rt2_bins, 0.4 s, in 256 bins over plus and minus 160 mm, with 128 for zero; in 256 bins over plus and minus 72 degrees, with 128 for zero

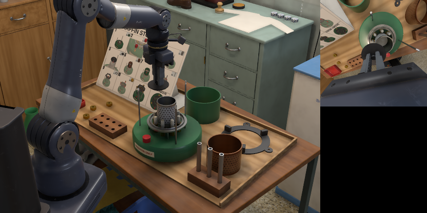R 477 -165 246, 1 0 -100, -57 -82 -1, 15. Base. Camera -803 -616 946, 81 28 -51, 32 -95 -2

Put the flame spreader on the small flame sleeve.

0 113 103 115 128 128 128 254 128 128 128
